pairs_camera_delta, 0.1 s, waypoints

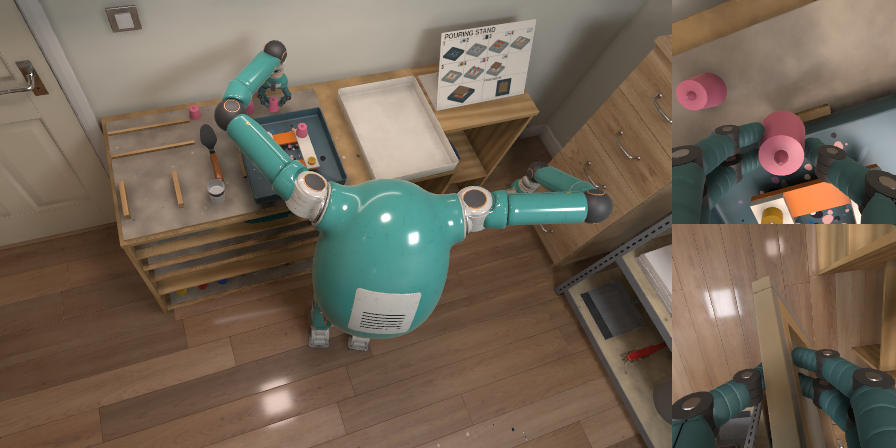R 644 -66 1813, -13 45 89, -23 -88 41, 8, tips 0 -13 144, 12 13 145, -12 11 146. L -223 -439 1741, -13 45 88, 99 11 9, 28, tips 0 23 145, 12 -23 146, -12 -22 146. Base. Camera 1476, 13 -45 -88

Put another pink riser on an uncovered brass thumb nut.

R: position x=+1 y=+0 z=+0 rotation rx=+0.0 ry=+0.1 rz=-0.5 grip=-8 thumb thumb_x=+0 thumb_y=+19 thumb_z=-9 index index_x=+0 index_y=-17 index_z=-7 middle middle_x=+0 middle_y=-14 middle_z=-6 | L: position x=-9 y=+48 z=-37 rotation rx=-0.5 ry=+0.5 rz=+0.6 grip=-14 thumb thumb_x=+0 thumb_y=-14 thumb_z=-5 index index_x=+0 index_y=+11 index_z=-3 middle middle_x=+0 middle_y=+11 middle_z=-3 | base forward=+0 left=+0 turn_left=+0.0
